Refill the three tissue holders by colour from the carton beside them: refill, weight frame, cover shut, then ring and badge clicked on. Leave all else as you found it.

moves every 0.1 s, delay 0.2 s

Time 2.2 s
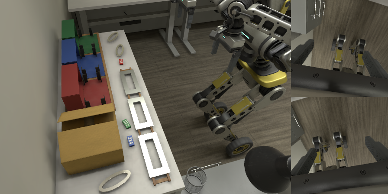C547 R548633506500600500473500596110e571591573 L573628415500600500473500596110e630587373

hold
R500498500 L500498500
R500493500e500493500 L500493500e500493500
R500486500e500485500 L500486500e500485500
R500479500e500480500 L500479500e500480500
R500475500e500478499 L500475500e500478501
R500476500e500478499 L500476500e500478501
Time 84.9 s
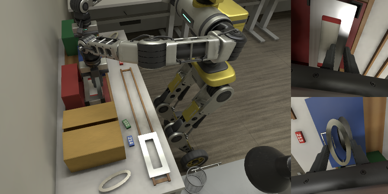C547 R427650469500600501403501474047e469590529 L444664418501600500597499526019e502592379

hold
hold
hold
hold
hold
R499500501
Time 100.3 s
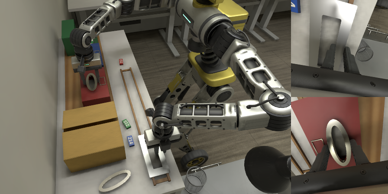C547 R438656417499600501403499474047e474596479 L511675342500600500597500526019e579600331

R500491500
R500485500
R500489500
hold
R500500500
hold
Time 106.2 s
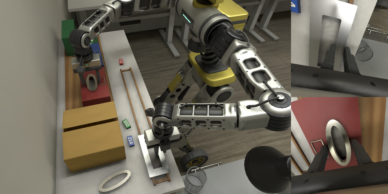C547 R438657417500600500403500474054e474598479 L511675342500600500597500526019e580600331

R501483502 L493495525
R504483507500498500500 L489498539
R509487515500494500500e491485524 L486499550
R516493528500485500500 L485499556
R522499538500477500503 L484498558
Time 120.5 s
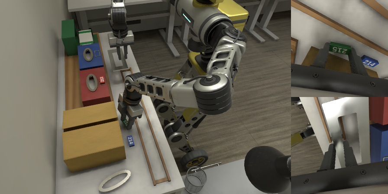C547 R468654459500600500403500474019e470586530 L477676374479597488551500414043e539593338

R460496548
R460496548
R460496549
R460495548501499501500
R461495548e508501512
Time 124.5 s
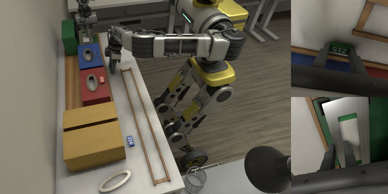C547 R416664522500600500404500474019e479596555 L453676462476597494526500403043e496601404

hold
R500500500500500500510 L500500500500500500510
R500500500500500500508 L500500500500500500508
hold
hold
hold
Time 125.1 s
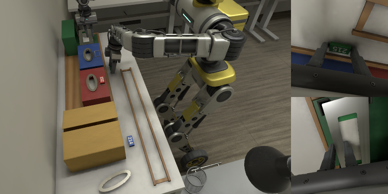C547 R416664522500600500404500474019e479596555 L453676462476597494526500403051e496601404

hold
hold
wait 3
R500494500 L500494500
R500482500 L500485500
R498470498500500500507 L502480495500498500500
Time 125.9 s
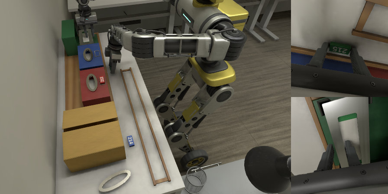C547 R416664522500600500404500474027e479596555 L453676462476597494526500403051e496601404

R493462495500500501500 L507482487501494501500
R484464488499500504540 L511486477503487502500e504483473
R474473479498500507536 L516491465505478503500e507484463
R466484473497501510524e487493475 L520495459507471503503e509489457
R461493468497500512500e485497471 L520497459508468504500e512493458
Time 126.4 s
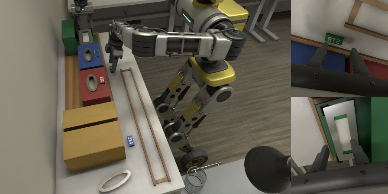C547 R411646519496600499404496474070e477591550 L456667454475597493540504408051e498593392

R465502472498500510500e486502471 L519498461508468505500e513495462
R475511482499500506500 L518499464508468504500e515499463
R485516490499500503500 L517499465509467504500e516500467
R492519496 L516499466509467504500e518500467
R501513500500500501490 L515499467509468505500e519503469
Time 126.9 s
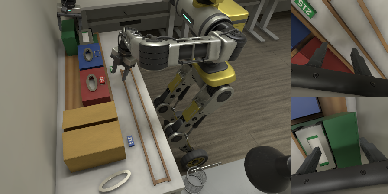C547 R394646505481598495405480475088e471592537 L467665433471595492583521449054e506590370

R511501503 L515500468510468505500e521505470
R518494506499500504500 L514499468510468505503e523504471
R521495507498500509500 L512499467510468505500
R521499507496500515500 L510499467510468505500
R522502507495500520500 L508499467511468505500
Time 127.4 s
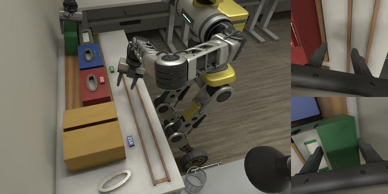C547 R397649506477597494406477475078e473592543 L475665416467594491594534505054e516592356

R523505506494500522500 L507498466511469505500
R522507505493500523500 L506498465511469505500
R520507503494499520500 L505499465512469506500
R515505501496499514500 L503499464512469506500e535504482
R511506501498500508515 L502498462512469506500
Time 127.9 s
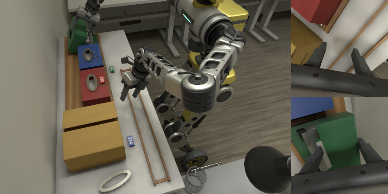C547 R409650510442581486422441480078e491596568 L479664397463592490569534564057e533597341

R510514502499500503500 L501499460512469506500
R509520502500500500511 L501499459513469506500
R507520502 L501498456513470506500
R507516502 L502499455512472506500
R509511502 L502501456511474505500
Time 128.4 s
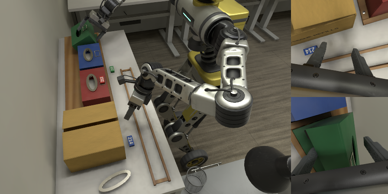C547 R416657511432571482432429482104e499600574 L481663373459590488509517598057e559600332

R511499503 L501503464509480504500
R514483505 L501507476505489503500
R515475504 L501506487502495501500
R512477503
R507485502 L500501499
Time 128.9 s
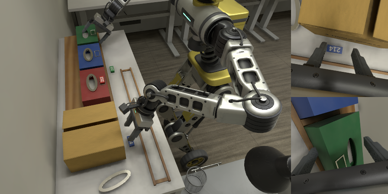C547 R422658512432571482432429482104e503600577 L481665355456589488473500596057e569602331

hold
R501499500 L500500500
hold
hold
L500507501
L500515501
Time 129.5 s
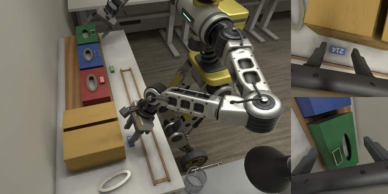C547 R426651513432571482431430482104e507600579 L482665353457589487472500596057e570602331

L500519500
L500519500
L501516500
L500511500
L500505500
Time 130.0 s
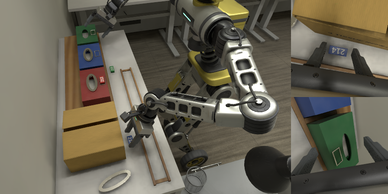C547 R426651513432571482431430482104e507600579 L482674354457589487472500596057e568604331

L500502500
hold
hold
L500500500500499501460
L500500500500499501460
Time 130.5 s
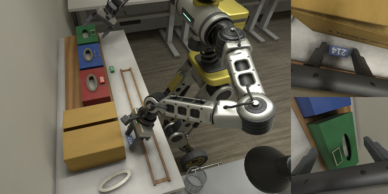C547 R426651513432571482431430482104e507600579 L482676354456589487472500596057e567604331

L500500500500500500460
L500500500500500500490
L500500500500500500490
L500500500500500500490
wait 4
L500489501
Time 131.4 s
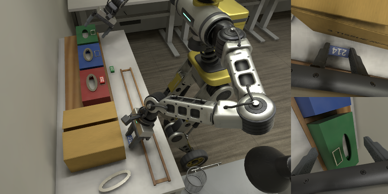C547 R426651513432571482431430482104e507600579 L482676354456589487471500596043e568604331

L500480504500501500500
L498481514500503499500
L494486527499506497500
L490492545499512496500e467496503
L489497559499517495500
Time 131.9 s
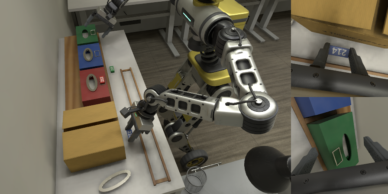C547 R426651513432571482431430482104e507600579 L481669358456589488474500597043e568603331

L489500564499521494500
L488502566500524494500
L488502566501526495500e450499520
L488501566501528496500
L488501566501529497500
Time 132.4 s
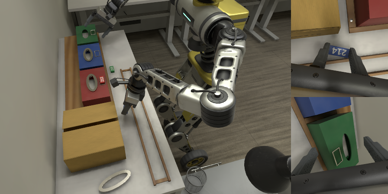C547 R426651513432571482431430482104e507600579 L475668391464593502512503599043e544603336

L489502566502529498500
L489501566503529499500e461503533
L488501566503529500500e463503537
L488500566504528502500e467506539
L489501566504527503500e471509541
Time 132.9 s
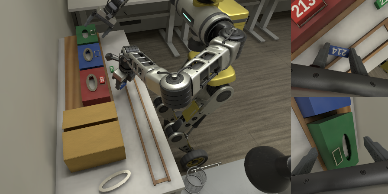C547 R426651513432571482431430482104e507600579 L467669432476594524567498574043e515604357

L488501566505525503500e473510546
L488501565505523504500
L489503559504519504500
L491505550504515504500
L493507535503510503500
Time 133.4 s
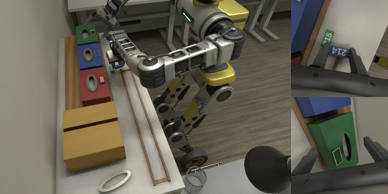C547 R426651513432571482431430482104e507600579 L462670465485591539592498539043e503608377

L495508521502505502500
L497511512501502501500
L498512507
L499508502
hold
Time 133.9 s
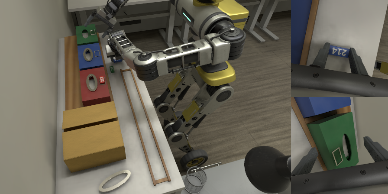C547 R426651513432571482431430482104e507600579 L459674480488589544597500526043e499615392

hold
L500500500
L500500500500500500510
L500500500500500500508
L500499500
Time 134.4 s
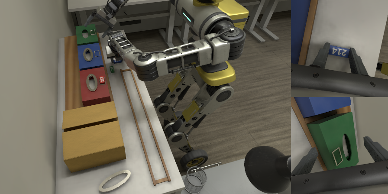C547 R426651513432571482431430482104e507600579 L459676480488589544596500526045e499616393

L500490499e498491499
L501480498
L504478490499499499500
L509481479499496498497
L515484463499493496500
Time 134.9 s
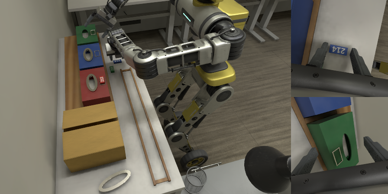C547 R426651513432571482431430482104e507600579 L459670479488589544596500526051e499612392

L520486451499490494497
L524489445498487493500e520485450
L525490443498486492496
L525491443497484491500
L525491442497483491497
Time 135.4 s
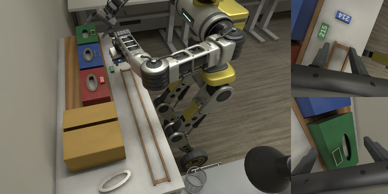C547 R426651513432571482431430482104e507600579 L471661452489592539588492546041e508604366

L525491442497483492500
L525491442497482492496e540489462
L524491442496480491500e543487466
L522491441496480491496e546490469
L518491439496480492500e546494475
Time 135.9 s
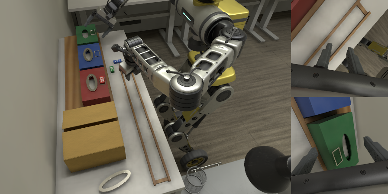C547 R425651513432571482431429482104e507600579 L483656423490595531568484571034e524600347

L513491438496479492496e544496480
L506491438496478492500e538495486
L499490437496479493496
L493490437495479494500
L488490437495479495500
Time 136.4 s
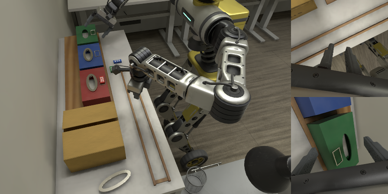C547 R426651513432571482431430482104e507600579 L490651390494598521532482593022e549596334

L486491438495479495500
L486491438495479495500
L485490438495480496500e498494501
L485490438495481497500e493494502
L485491439495482498500e489496503
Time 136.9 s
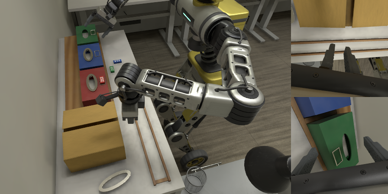C547 R426651513432571482431430482104e507600579 L484646355497599512492488599022e556595333

L485493440495483498500e483494505
L486498444495485498500
L488505451496488499500
L490518461497490499500
L492530470497491499500
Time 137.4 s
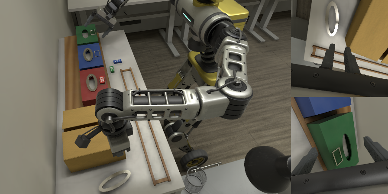C547 R426651513432571482431430482104e507600579 L476642323499600504461496592022e549593335

L495540482497493500500
L497545491498496500500
L499538496
L499526499
L499513500
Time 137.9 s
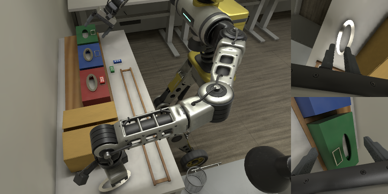C547 R426651513432571482431430482104e507600579 L474661312500600500449500586022e541599337

hold
hold
hold
R506501493501500497495 L501508500
R514503484502500492478 L502516500e500503500
R524505473504500485500 L502520499
